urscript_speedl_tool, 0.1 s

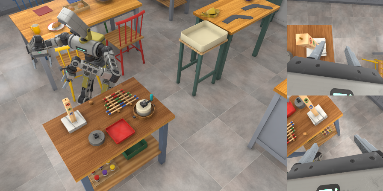R -820 1253 1490, 13 79 -61, -98 0 -21, 110. L -616 1252 1288, -57 79 -22, -37 0 93, 62. Base. Camera 2349, -2 73 68, 100 3 0

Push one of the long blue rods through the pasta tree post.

speedl(in_tool([0.000, 0.000, 0.000, 0.00, 0.00, 0.00]), a=5) # right
rq_move(0) # right
speedl(in_tool([0.000, 0.000, 0.000, 0.00, 0.00, 0.00]), a=5) # left
rq_move(111) # left
set_base([0.000, 0.000, 0.54])
